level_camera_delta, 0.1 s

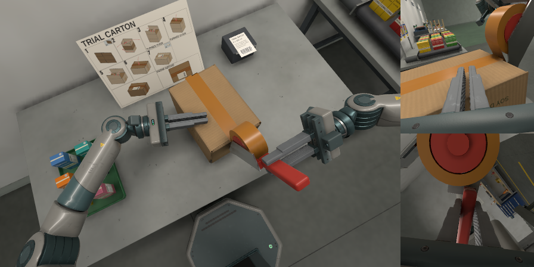R 149 476 68, -87 7 -49, 41 64 -65, 22. L -12 575 229, 98 12 18, 18 1 -98, 8. Base. Camera 807, -4 95 30, 100 4 0

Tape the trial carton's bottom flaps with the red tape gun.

R497484506492500496479 L500507500499500502501 B500500500
